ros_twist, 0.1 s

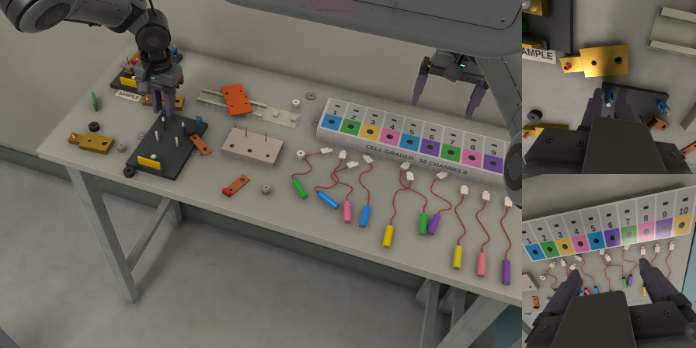R 367 -154 185, 0 0 -100, 0 -100 0, 94. L 295 440 37, -1 1 -100, -1 -100 -1, 24. Base. Camera -435 -39 819, 61 20 -77, 33 -94 2

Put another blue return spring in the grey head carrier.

right_twist: {linear: {x: 0.000, y: 0.000, z: 0.000}, angular: {x: 0.00, y: 0.00, z: 0.00}}
right_gripper: {position: 0.094}
left_twist: {linear: {x: 0.000, y: 0.000, z: 0.000}, angular: {x: 0.00, y: 0.00, z: 0.00}}
left_gripper: {position: 0.026}
cmd_vel: {linear: {x: 0.000, y: 0.000}, angular: {z: 0.00}}
